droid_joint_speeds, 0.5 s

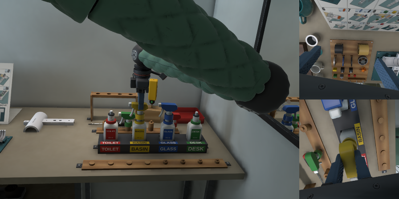R joints 36 56 -50 106 61 -90 120, 691 -384 998, 0 -1 -100, -99 -17 0, 23. L joints 35 66 -37 99 71 -94 22, 717 569 1107, 0 0 -100, 0 -100 0, 110. Torso joints 930. Base. Camera -257 -467 1383, 93 5 -35, 8 -99 7

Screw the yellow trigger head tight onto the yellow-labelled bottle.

[0.00, 0.00, 0.00, 0.00, 0.00, 0.00, -0.04, 0.62, 0.00, 0.00, 0.00, 0.00, 0.00, 0.00, 0.00, 0.00, 0.000, 0.000, 0.000, 0.000]
